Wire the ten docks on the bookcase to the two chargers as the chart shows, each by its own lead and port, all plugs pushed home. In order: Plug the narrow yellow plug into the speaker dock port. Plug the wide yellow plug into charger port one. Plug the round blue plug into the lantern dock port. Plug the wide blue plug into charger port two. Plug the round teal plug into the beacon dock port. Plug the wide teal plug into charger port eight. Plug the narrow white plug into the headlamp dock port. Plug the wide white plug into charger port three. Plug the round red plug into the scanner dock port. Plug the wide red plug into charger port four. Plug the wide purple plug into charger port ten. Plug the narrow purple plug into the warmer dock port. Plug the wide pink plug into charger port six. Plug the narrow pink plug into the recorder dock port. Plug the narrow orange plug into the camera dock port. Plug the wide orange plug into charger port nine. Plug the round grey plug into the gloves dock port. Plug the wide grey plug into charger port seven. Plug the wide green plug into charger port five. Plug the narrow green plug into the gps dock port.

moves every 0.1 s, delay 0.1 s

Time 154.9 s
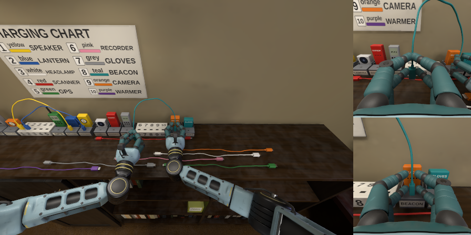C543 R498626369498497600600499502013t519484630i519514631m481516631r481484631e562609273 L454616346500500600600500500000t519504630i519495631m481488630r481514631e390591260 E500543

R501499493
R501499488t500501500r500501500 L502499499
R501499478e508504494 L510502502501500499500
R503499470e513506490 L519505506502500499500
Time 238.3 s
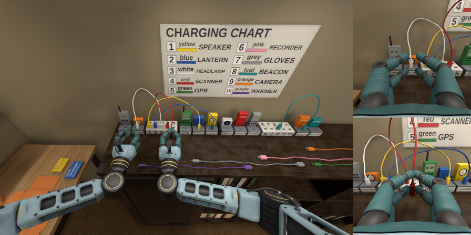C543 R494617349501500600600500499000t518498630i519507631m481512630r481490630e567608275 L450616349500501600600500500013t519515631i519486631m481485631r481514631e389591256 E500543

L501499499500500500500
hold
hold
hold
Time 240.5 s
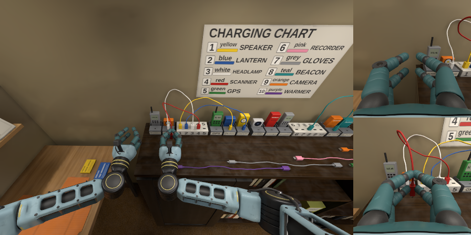C543 R494617349500501600600500500000t518498630i519507631m481512630r481490630e571608274 L451616349500501600600500500013t519515631i519486631m481485631r481514631e392591256 E500543

B502541500
B501533500
B501523500
B500512500
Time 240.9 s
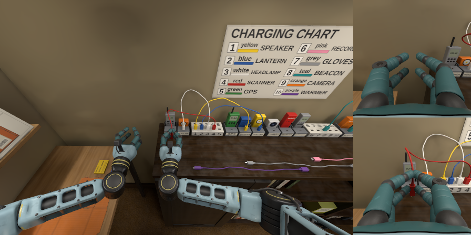C543 R495617349500501600600500500000t518498630i519507631m481512630r481490630e571608274 L451616349500501600600500500013t519515631i519486631m481485631r481514631e392591256 E500543

hold
hold
hold
R499499499
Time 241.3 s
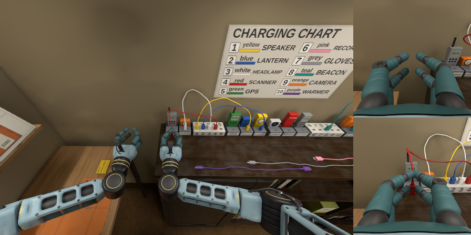C543 R494617349500501600600500500000t518498630i519507631m481512630r481490630e568608274 L451616349500501600600500500013t519515631i519486631m481485631r481514631e389591257 E500543

hold
hold
hold
hold
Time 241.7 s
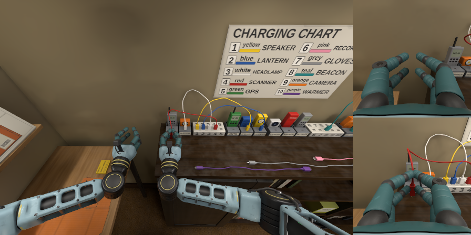C543 R494617349500501600600500500000t518498630i519507631m481512630r481490630e568608274 L451616349500501600600500500013t519515631i519486631m481485631r481514631e389591256 E500543

hold
hold
hold
hold
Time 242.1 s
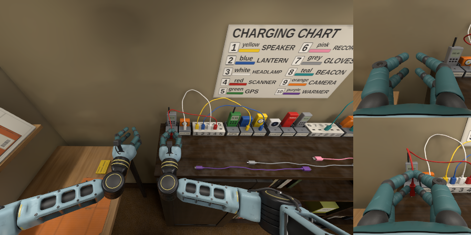C543 R494617349500501600600500500000t518498630i519507631m481512630r481490630e567608274 L450616349500501600600500500013t519515631i519486631m481485631r481514631e389591256 E500543

hold
hold
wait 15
R499505511503500499500 L500500496501500500500
R498510525505500498500 L498500494
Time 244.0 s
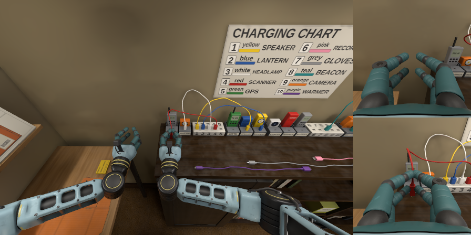C543 R494617349500501600600500500000t518498630i519507631m481512630r481490630e567608274 L450616349500501600600500500013t519515631i519486631m481485631r481514631e389591256 E500543

R498511540
R499507547e482488516 L499499497
R501504541e485487515
R502501529
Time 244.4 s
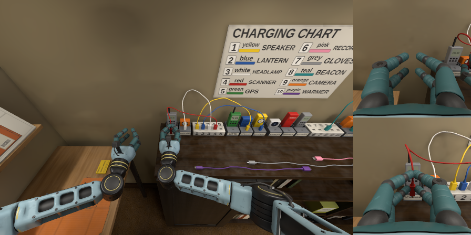C543 R493620362501496600600498499000t518498630i519507631m481512630r481490630e562606278 L450616348500500600600500500013t519515631i519486631m481485631r481514631e388591256 E500543

R502500515
hold
hold
hold
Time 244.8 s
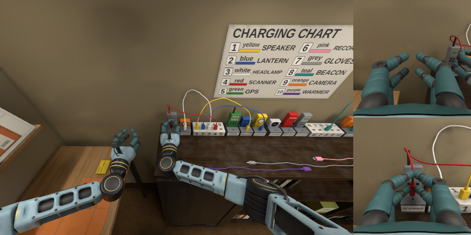C543 R493621370500496600600498499000t518498630i519507631m481512630r481490630e559604280 L450616348500500600600500500013t519515631i519486631m481485631r481514631e388591255 E500543

hold
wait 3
R502501499
R503502500
R503503500
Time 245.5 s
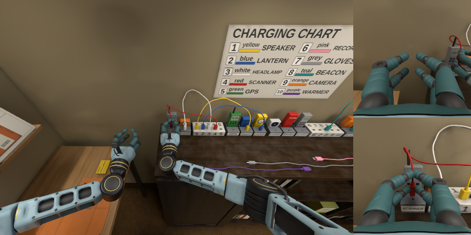C543 R493621370500496600600498500000t518498630i519507631m481512630r481490630e559604280 L450616348500500600600500500013t519515631i519486631m481485631r481514631e388591255 E500543

R502503500
R501503499
R501503499
R501504499
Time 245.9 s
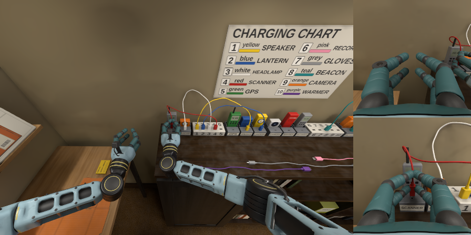C543 R494623370500496600600498500000t518498630i519507631m481512630r481490630e559604280 L450616348500500600600500500013t519515631i519486631m481485631r481514631e388591255 E500543

R501506499
R501508499
R501509500
R502510501
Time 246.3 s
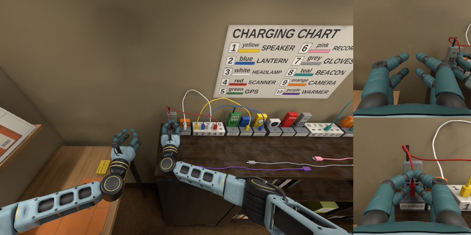C543 R493624371500496600600498500000t518498630i519507631m481512630r481490630e558604280 L450616348500500600600500500013t519515631i519486631m481485631r481514631e388591256 E500543

R502511501
hold
L501500501
hold
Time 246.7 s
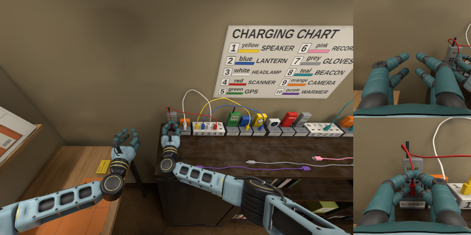C543 R493626371500495600600498500000t518498630i519507631m481512630r481490630e557604281 L450616349500500600600500500013t519515631i519486631m481485631r481514631e388591257 E500543

hold
R502502500t500523484i500463472m500465476r500534476
R502499499t500509493i500479487m500479489r500520489
R502499499t500492500i500501498m500498499r500501499
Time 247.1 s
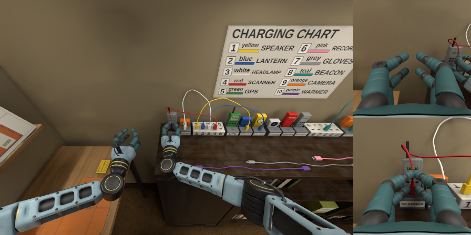C543 R494626371500496600600498500000t518498630i519507631m481512630r481489630e557604281 L450616349500500600600500500013t519515631i519486631m481485631r481514631e388591257 E500543

R501499499t500486501i500510500m500505501r500494501
Rt500485502m500505501r500493501 L502498496499503503500
Rt500491501m500505501r500494501 L503497494498507505500
Rt500497500m500503500r500497500 L504496492497513508500
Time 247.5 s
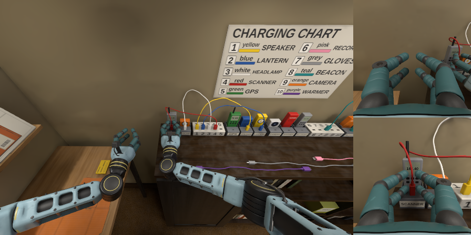C543 R493625370500496600600498500015t518483631i519514631m481516631r481484631e557605279 L450616348502501600600502498013t519515631i519486631m481485631r481514631e388590255 E500543

R501498497m500501500 L505495491496517510500
R502499493r500501500 L505495491496519512500
R502500486m500499500 L505496491495519512500
R502500472e511506494 L505496491495520512500
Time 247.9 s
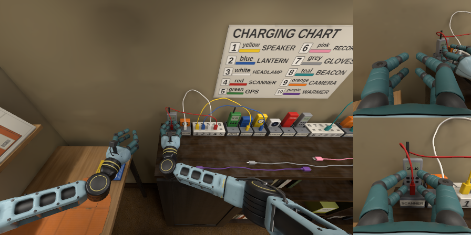C543 R494625369500496600600498500018t518483631i519517631m481518631r481483631e558605279 L452615345522508597596514477013t519515631i519486631m481485631r481514631e382582252 E500543

R501499458e515509489 L505497491495520512500
R501498444e518512484 L504497491495520511500
R503496436501499500500e521513480 L503498491495520511500
R513493436502492498500e540507481 L502498490495520511500
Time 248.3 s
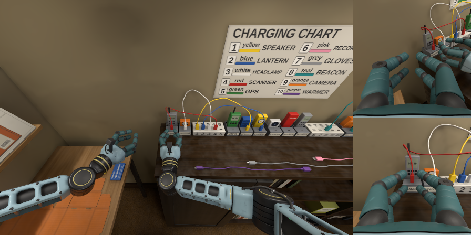C543 R494625353500497600600498500018t518483631i519517631m481517631r481483631e564608275 L454614342543519588585524453013t519515631i519486631m481485631r481514631e378573249 E500543

R525491444502484495500e562496484 L501499491495520511500
R539492461502477491500e579478489 L501500491494520511500
R549493477502474487500e585461491 L501500491493520511500
R554494487501474483500e583447488 L499500491493520511500
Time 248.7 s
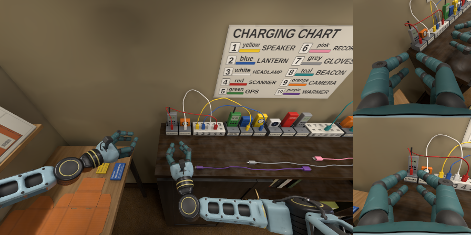C543 R503622335478497598597490521018t518483631i519517631m481517631r481483631e584607270 L454614339560531573566531432013t519515631i519486631m481485631r481514631e376566246 E500543

R555494489499474480500 L497502491493520510500
R556493490497475478500 L495503491492519510500
R557492490495477477500 L495503490491518511500
R557492492493479476500 L494504491490517512500
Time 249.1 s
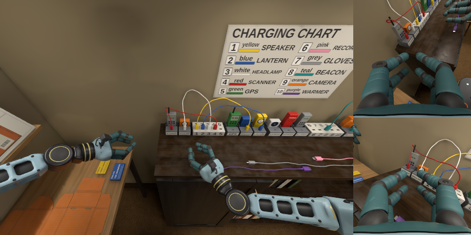C543 R522620331449508586580469551018t518483631i519517631m481517631r481483631e612586263 L453616335571546553543531415013t519515631i519486631m481485631r481514631e374563245 E500543

R555494494492480476500 L493505491490516512500
R542496496493485481500 L494504494491511510500
R528498498495490487500 L496503496494507507500
R517498499496494492500 L498502497496504505500
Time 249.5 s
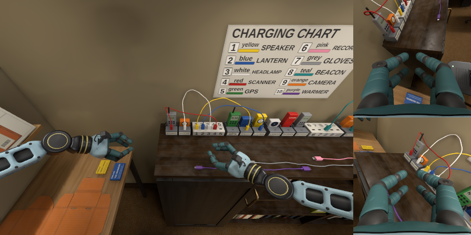C543 R539619329437531571557456569018t518483631i519517631m481517631r481483631e625566249 L451618332571561534524525406013t519515631i519486631m481485631r481514631e375564249 E500543

R514499499496495493500 L498501497497503504500
R513499499496495494500 L498501497497503504500
R513499499497495494500 L498501497497503505500
R512498499497495494500e501490497 L498501497497503505500e500501504
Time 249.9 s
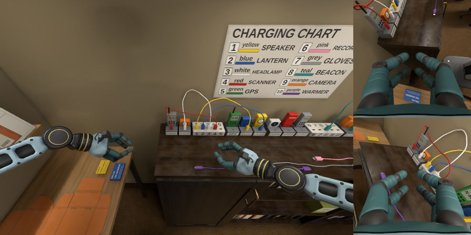C543 R544619329435540565548455575018t518483631i519517631m481517631r481483631e627561245 L450618331569566528518522404013t519515631i519486631m481485631r481514631e376564250 E500543

R515499498495494492500e502490496 L498502497497504506500
R523499499490490488500e501490494 L496504495494505510500
R532503499484487482500e501494497 L494505493491507515500
R532503498480485480500e500495506 L492506492490506518500
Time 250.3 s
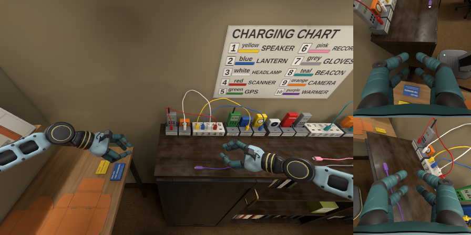C543 R551620328435553554534456583018t518483631i519517631m481517631r481483631e628558243 L448620330564574520511518402013t519515631i519486631m481485631r481514631e376565252 E500543

R528504498479486478500 L492506493491505520500
R521505497478489477500 L492507494492504522500
R515506497478492475500e492485538 L492506494493503522500e505503515
R509506496480494473500 L492506493493502523500e510505521
